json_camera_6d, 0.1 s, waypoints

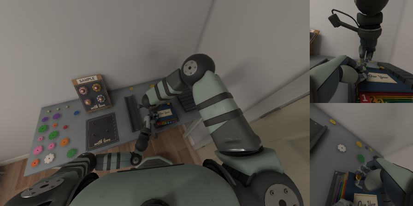R 6 23 725, -2 54 84, 25 -81 53, 9, tips 8 28 103, 21 48 105, 5 51 105, -9 36 46. L 15 82 687, 73 -29 62, 50 85 -19, 0, tips 13 -35 104, 20 -42 105, 6 -44 106, -9 -35 50. Base. Head -6 57. Camera 685, 0 -54 -84
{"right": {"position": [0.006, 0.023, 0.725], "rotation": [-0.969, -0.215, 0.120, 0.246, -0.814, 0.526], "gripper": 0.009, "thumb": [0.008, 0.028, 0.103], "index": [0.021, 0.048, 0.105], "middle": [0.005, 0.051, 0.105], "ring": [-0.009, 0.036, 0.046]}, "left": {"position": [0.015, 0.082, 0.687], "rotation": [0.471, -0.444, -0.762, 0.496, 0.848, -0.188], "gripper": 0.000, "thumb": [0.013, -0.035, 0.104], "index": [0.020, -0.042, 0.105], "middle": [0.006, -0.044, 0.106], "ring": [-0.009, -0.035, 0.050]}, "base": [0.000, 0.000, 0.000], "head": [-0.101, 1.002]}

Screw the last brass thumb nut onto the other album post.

{"right": {"position": [0.007, 0.024, 0.726], "rotation": [-0.622, -0.662, 0.419, 0.783, -0.521, 0.339], "gripper": 0.000, "thumb": [0.021, 0.048, 0.095], "index": [0.018, 0.039, 0.101], "middle": [0.004, 0.039, 0.100], "ring": [-0.009, 0.036, 0.046]}, "left": {"position": [0.013, 0.085, 0.692], "rotation": [0.481, -0.437, -0.760, 0.489, 0.853, -0.182], "gripper": 0.000, "thumb": [0.013, -0.038, 0.103], "index": [0.020, -0.040, 0.105], "middle": [0.004, -0.040, 0.105], "ring": [-0.009, -0.035, 0.050]}, "base": [0.000, 0.000, 0.000], "head": [-0.106, 0.998]}
